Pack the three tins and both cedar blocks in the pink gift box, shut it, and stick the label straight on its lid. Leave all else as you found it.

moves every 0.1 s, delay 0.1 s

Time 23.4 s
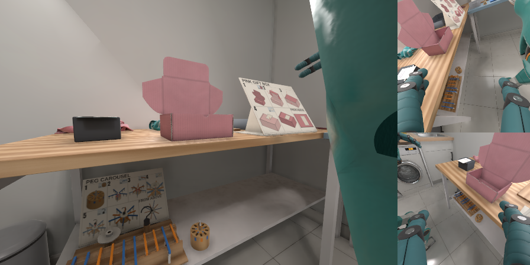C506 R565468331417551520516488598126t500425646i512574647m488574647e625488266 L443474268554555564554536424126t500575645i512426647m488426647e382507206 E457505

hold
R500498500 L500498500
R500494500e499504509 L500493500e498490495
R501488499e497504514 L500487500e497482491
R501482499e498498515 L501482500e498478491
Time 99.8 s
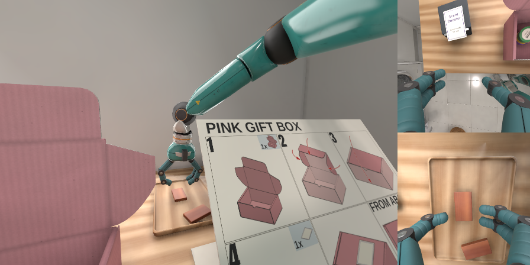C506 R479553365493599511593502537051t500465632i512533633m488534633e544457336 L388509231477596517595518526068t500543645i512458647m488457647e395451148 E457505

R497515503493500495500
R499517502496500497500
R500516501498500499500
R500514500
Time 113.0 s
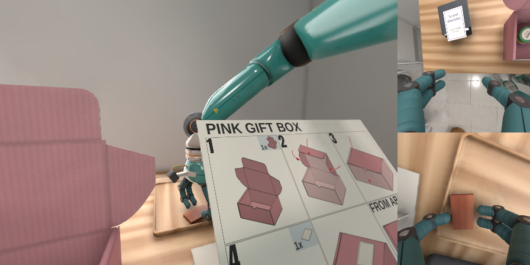C506 R495562342501600500436500577043t500469630i512529631m488529631e553458336 L388509231477596516595518526068t500543645i512458647m488457647e395451148 E457505

R494502508i500503500m500503500
R492500510
R493500509
R497500504
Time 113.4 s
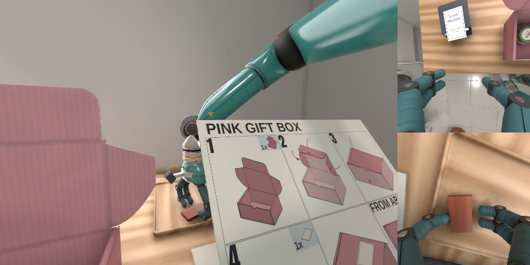C506 R492563346501600500436500577047t500467629i512532631m488532630e551459336 L388509231477596517595518526068t500543645i512458647m488457647e395451148 E457505

R501501499
R502503498
R501504499
R500505500
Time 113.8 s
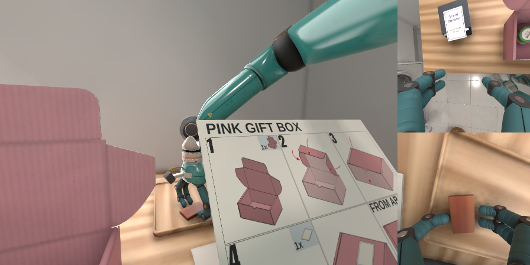C506 R492564345501600501436500577047t500467629i512532630m488532630e551460337 L388509231477596517595518526068t500543645i512458647m488457647e395451148 E457505

R500505500
hold
hold
R501503499t500504500i500497501m500497501
R501501499t500512500i500489501m500489501
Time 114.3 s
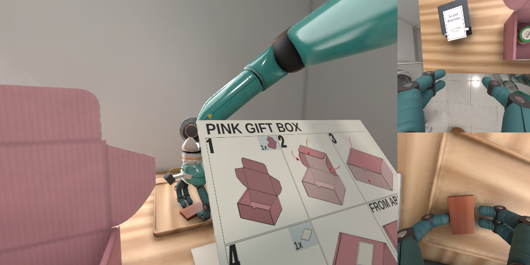C506 R492564345500600501436500577046t500468629i512531630m488531630e551460337 L388510231477596516595518526068t500543645i512458647m488457647e395451148 E457505

R501500499
Rt500504500i500495500m500495500
Rt500500499i500500499m500500499
R501502500t500502497i500498498m500498498
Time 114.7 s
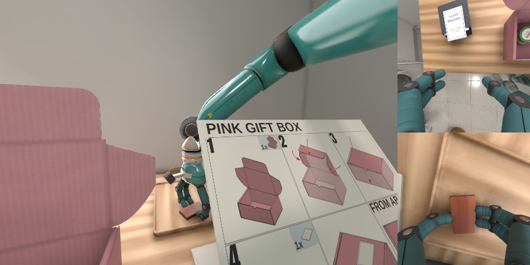C506 R492564345500600501436500577037t500472630i512526631m488526631e551460337 L388509231477596517595518526068t500543645i512458647m488457647e395451148 E457505

Rt500505497i500497498m500496498
hold
Ri500496499
Rt500505499
R500500500
R500495500
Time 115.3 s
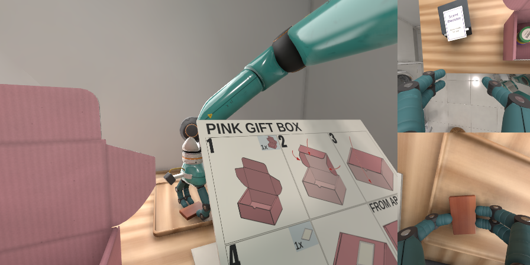C506 R492564345501600501436500577036t500473629i512526630m488526630e551460337 L388509231477596517595518526068t500543645i512458647m488457647e395451148 E457505

R500488499501500501500
R501478497504500503500
R502470495507501506500e519477494
R501459492509505508500
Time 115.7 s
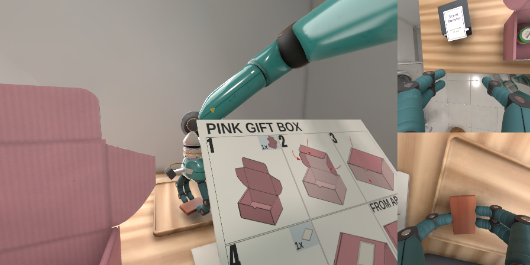C506 R493557344497600505436495577036t500473629i512526630m488526630e556453335 L388509231477596517595518526068t500543645i512458647m488457647e395451148 E457505

R498451489509509509500
R494450489506513508500
R491452488502516507500
R489454487500517506500e508482491
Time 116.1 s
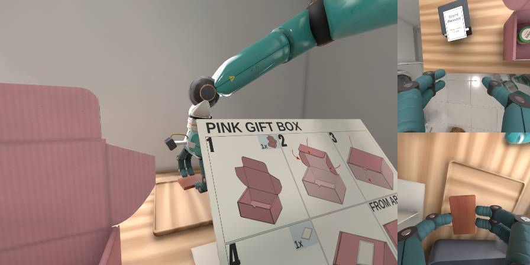C506 R491536340486597517451478584036t500473629i512526630m488526630e567444331 L388509231477596517595518526068t500543645i512458647m488457647e395451148 E457505

R488457486499518506500e503483492
R488459485498518505500e501483493
R489463482497518505500e498485494
R489465480497518505500
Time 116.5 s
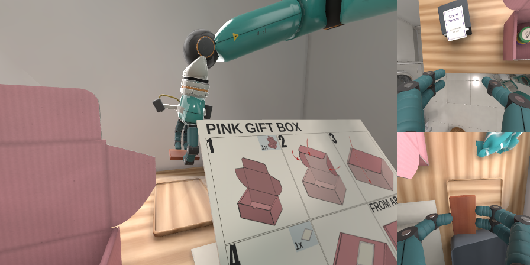C506 R486517334482596520478476594036t500473629i512526630m488526630e568437327 L388509231477596516595518526068t500543645i512458647m488457647e395451148 E457505

R489468478496518504500
R489472477495517504500
R489474476494517505500
R490480473494517504500
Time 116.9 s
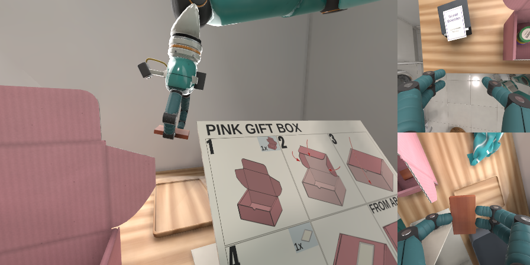C506 R482503323480596519506482598036t500473629i512526630m488526630e566432325 L388510231477596516595518526068t500543645i512458647m488457647e395452148 E457505

R489486469494518504500e487485493
R489495465493518504500e483486493
R489503462493517503500e482489496
R490510459493517503500e476491496
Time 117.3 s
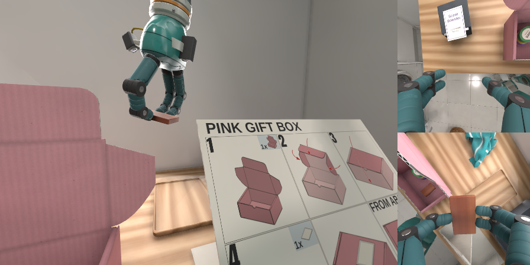C506 R477498309479596515533492594036t500473629i512526630m488526630e558425322 L388509231477596516595518526068t500543645i512458647m488457647e395451148 E457505

R490519457492517503500e471491495
R488524457492517503500e467492495
R486526458492518503500e460493492
R483529463492518502500e454498491
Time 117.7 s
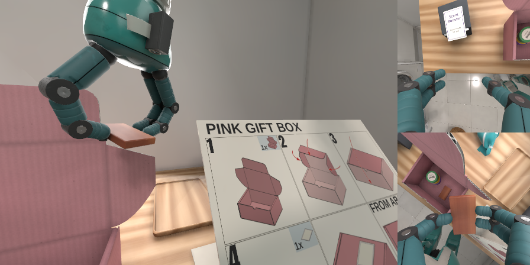C506 R472507290477597510556504583036t500473629i512526630m488526630e542422319 L388509231477596516595518526068t500543645i512458647m488457647e395451148 E457505

R478528470493518502500 L500499500500500500500
R473533477494519501500
R468531484495519500500
R466531490496518499500
